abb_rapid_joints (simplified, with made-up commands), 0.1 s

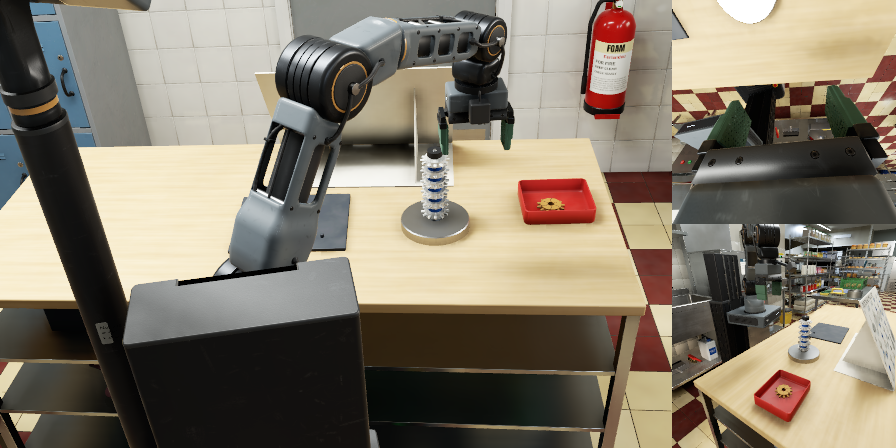R joints 51 23 82 0 74 135, 369 -383 1103, -1 0 -100, -11 -99 1, 94. Torso joints 509. Base. Camera -736 -67 1747, 82 -5 -57, -11 -99 -8
MoveAbsJ [51.0,23.4,82.1,-0.4,74.5,135.2], v10, fine, tool0;
g_MoveTo 93.5;
Set_torso [509.4];
Set_base [0.0,0.0,0.0];

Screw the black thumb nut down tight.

Stop;
